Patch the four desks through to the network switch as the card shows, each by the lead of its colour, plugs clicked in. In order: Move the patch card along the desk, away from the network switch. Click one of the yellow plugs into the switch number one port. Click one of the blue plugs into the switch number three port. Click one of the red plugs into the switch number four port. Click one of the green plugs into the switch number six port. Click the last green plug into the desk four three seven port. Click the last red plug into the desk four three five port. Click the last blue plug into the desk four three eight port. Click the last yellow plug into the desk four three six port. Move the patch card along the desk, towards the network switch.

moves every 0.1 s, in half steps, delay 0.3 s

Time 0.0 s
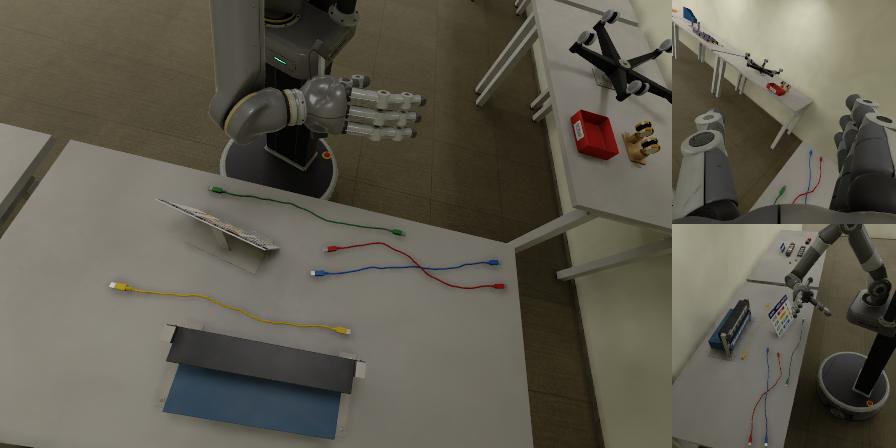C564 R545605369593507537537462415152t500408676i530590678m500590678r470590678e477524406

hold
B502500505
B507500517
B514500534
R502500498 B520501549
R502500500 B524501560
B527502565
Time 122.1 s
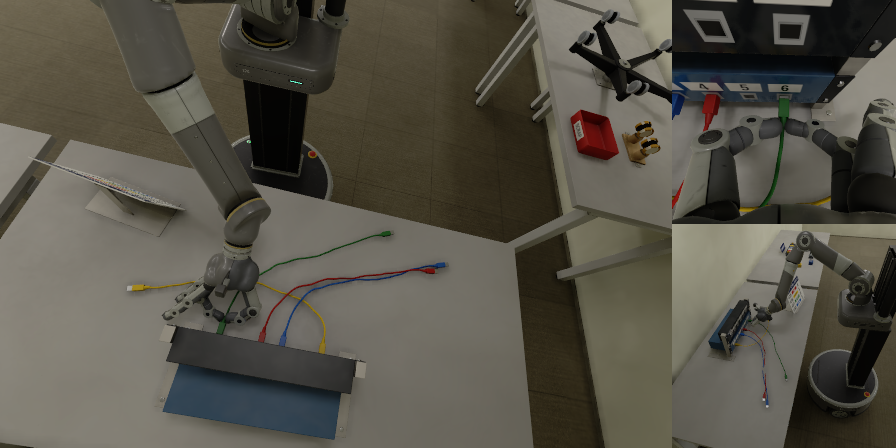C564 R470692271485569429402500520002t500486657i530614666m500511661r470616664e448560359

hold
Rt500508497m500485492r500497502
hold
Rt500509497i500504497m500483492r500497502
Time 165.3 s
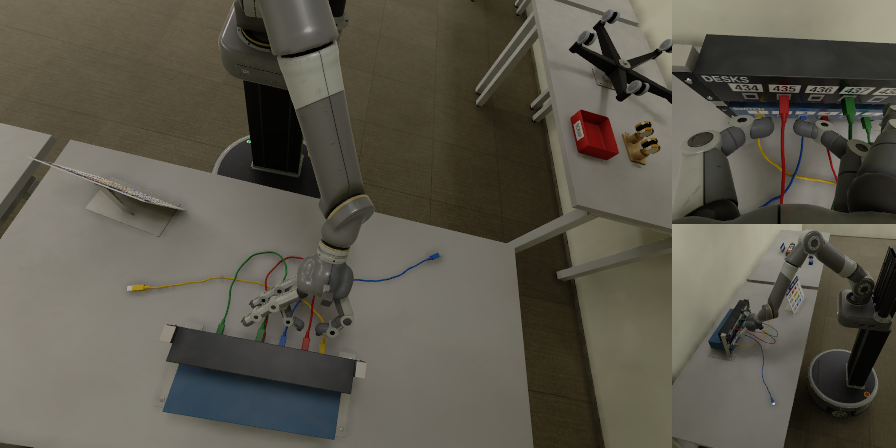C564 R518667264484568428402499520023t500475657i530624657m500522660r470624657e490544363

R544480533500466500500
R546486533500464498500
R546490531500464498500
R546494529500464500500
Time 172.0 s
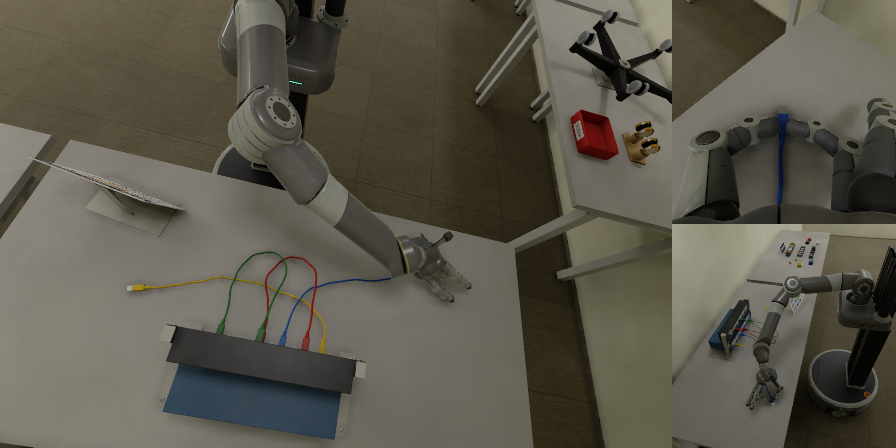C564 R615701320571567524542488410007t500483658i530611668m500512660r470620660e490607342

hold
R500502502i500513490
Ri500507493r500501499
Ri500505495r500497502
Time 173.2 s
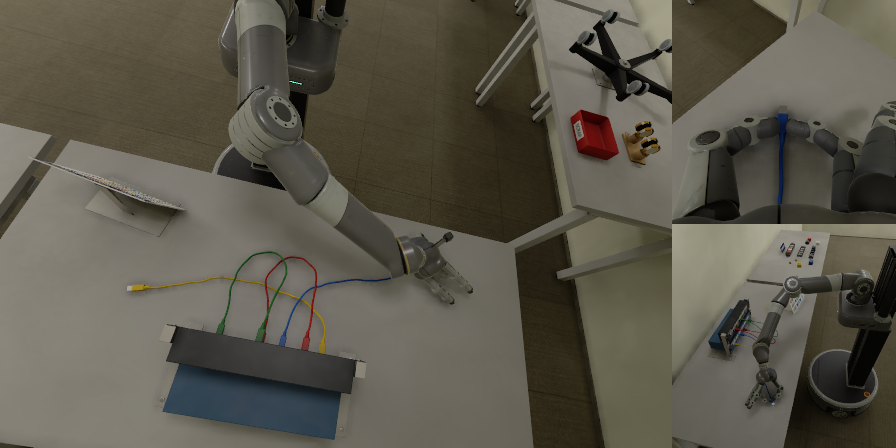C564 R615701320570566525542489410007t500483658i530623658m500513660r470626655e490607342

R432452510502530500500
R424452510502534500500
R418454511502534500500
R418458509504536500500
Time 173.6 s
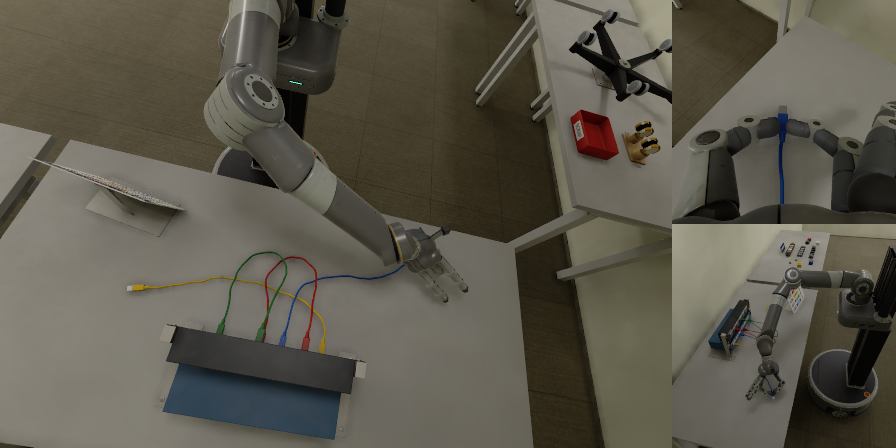C564 R608693321573567517531490406006t500483658i530624658m500513660r470626655e480595342

R418462503504536502500
R416466497502536502500
R413466491502536500500
R411468485502534500500
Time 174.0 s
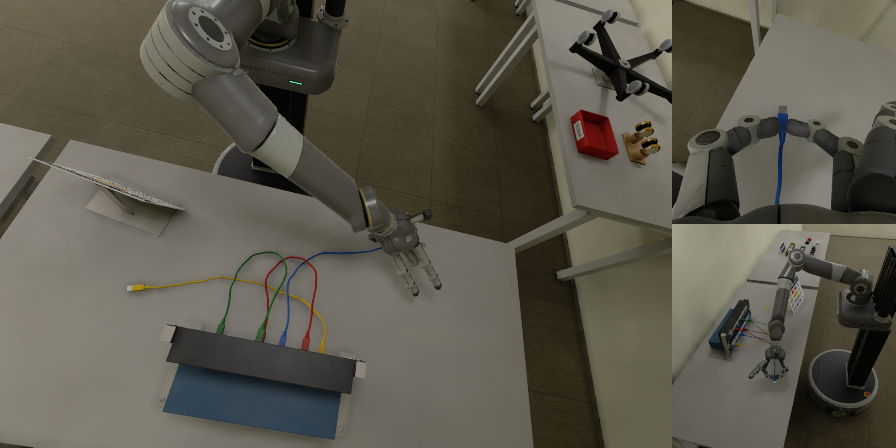C564 R590683323575566497504491400006t500483658i530624658m500513660r470626655e464576347

R411470479502534500500
R410472475502536500500
R410472469502536500500
R408474465502536500500
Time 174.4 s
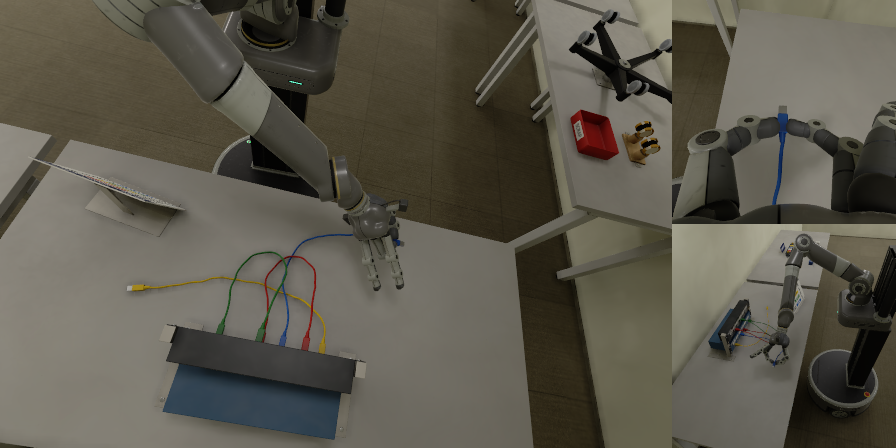C564 R571675320571567478476493403006t500483658i530624658m500513660r470626655e452561356

R408476461500536500500
R407478459500536500500
R407478459502536500500
R407478459502536500500
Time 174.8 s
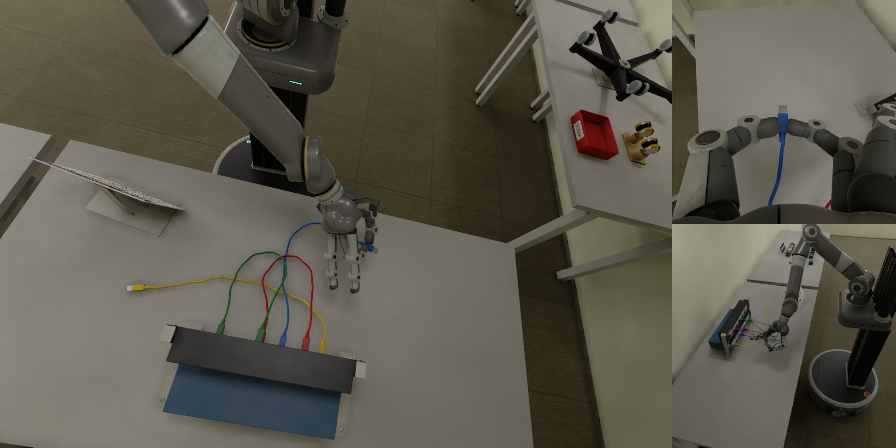C564 R553669314564567462453494412006t500483658i530624658m500513660r470626655e443551366

R409480457500536500500
R411482457500538500500
R415484459500538500500
R422486461500538500500
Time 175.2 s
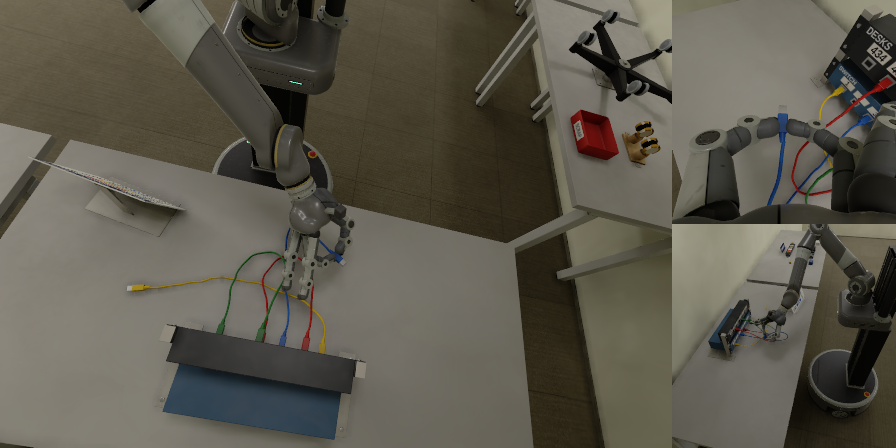C564 R529664303549567445428496431006t500483658i530624658m500513660r470626655e438544375

R428490462500536500500
R432494464502536500500
R438498466502538500500
R446500467500538500500
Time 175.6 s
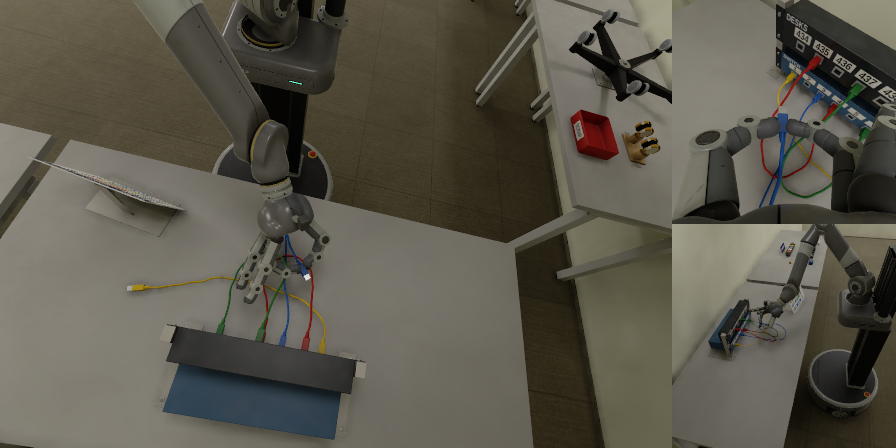C564 R512661295535567434413497451006t500483658i530624658m500513660r470626655e439538381

R454506469500538500500
R458512470500538498500
R464514468500536498500
R468516468500532500500
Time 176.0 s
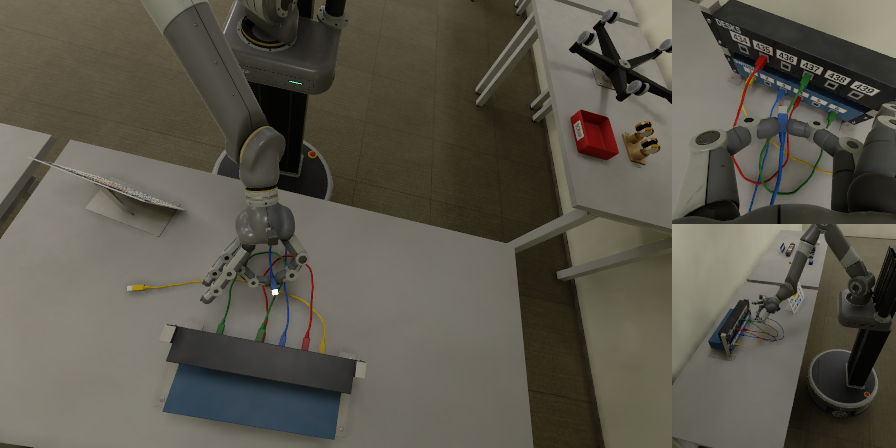C564 R496660286513568428402498480006t500483658i530624658m500513660r470626655e444535380

R472520466500528500500
R476522465500524500500
R482518467500514500500
R490514475500506500500
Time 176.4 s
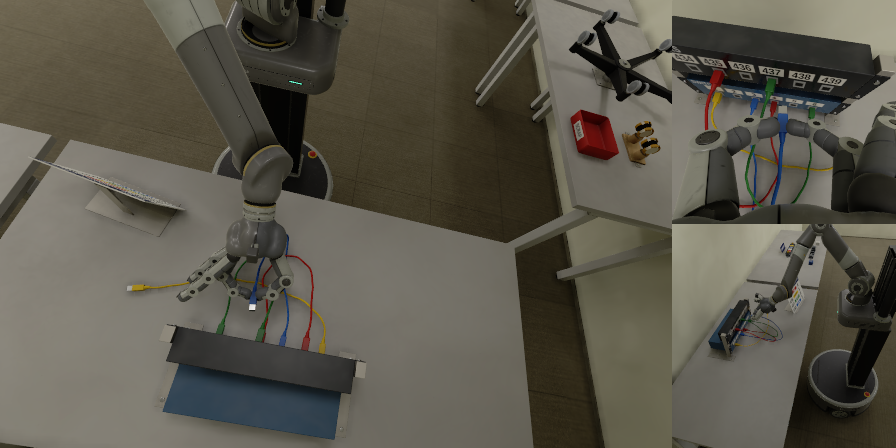C564 R487662278495568427400500507006t500483658i530624658m500513660r470626655e451537375

R495508486
hold
hold
R500498500
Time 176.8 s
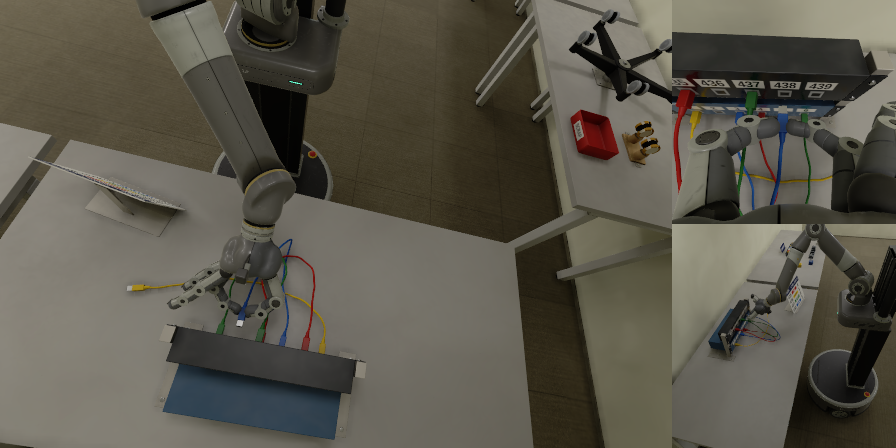C564 R482667271486568428402501519006t500483658i530624658m500513660r470626655e453542369

hold
hold
R498498496
R496498492500502500500
R495500490
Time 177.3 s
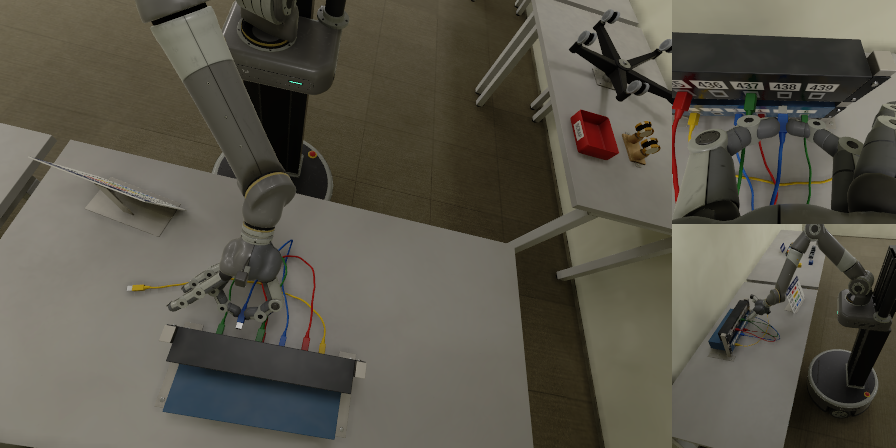C564 R482667271486568428402500519006t500483658i530624658m500513660r470626655e453543368

R497500490
R497498490
R497498490
R497500490
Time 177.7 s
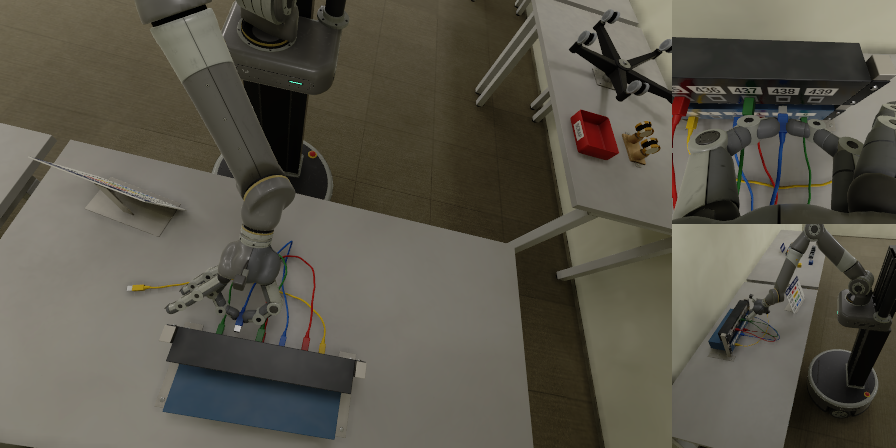C564 R482667269485568428402500520006t500483658i530624658m500513660r470626655e454543368

R498502492
R498500492
R497500490
R497500488
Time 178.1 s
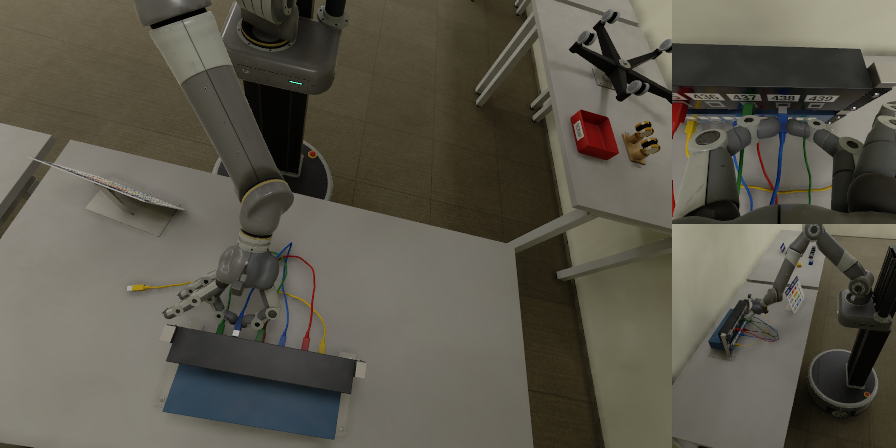C564 R481667267485568428402500520006t500483658i530624658m500513660r470626655e454543367

R497500488
R497500490
hold
hold
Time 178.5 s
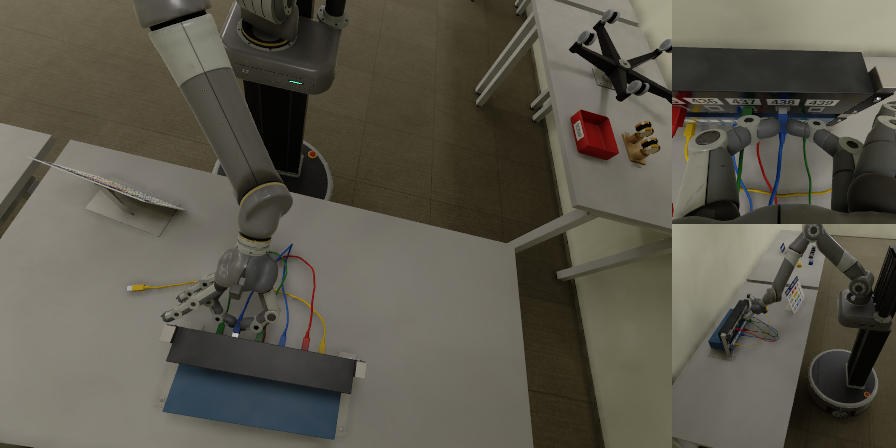C564 R481667265486568428402500520006t500483658i530624658m500513660r470626655e454544367

R500500496t500508495i500502498m500486492
R500500498t500499500i500501500m500499500
R500500500t500498500m500501500
R500502502t500497500m500503500
R503502512t500497500i500499501m500504500
R505504520t500497500i500501500
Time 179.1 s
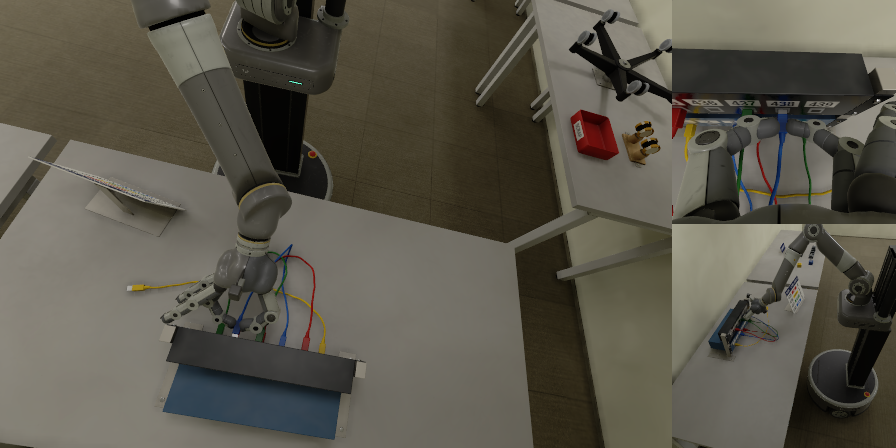C564 R481667265486568428402501520007t500482658i530623658m500512660r470626655e454544367

R505504522
R503506520t500500501m500502500
R503510514t500501500r500499501
R503510510
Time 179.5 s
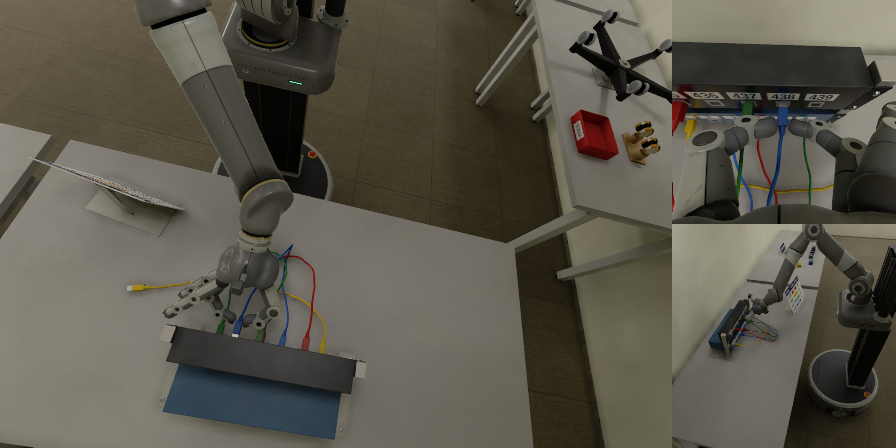C564 R481667268486568428402501520013t500479658i530624657m500516660r470626655e454543367

R500508506
R500504502t500501500i500502498r500499501
hold
hold
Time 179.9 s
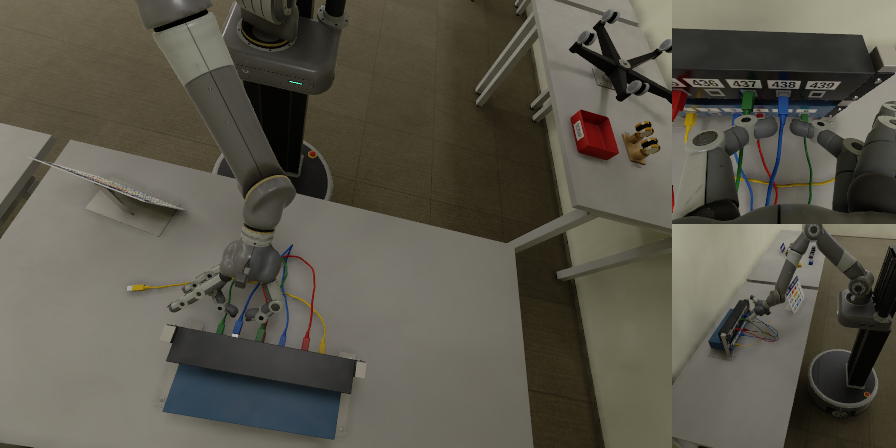C564 R482669270485568428402500520014t500480658i530623659m500517660r470625656e454544367

Rt500504500m500496500
Rt500505500m500495500
Rm500495500
Rt500504500m500495500
Rt500504500m500495500
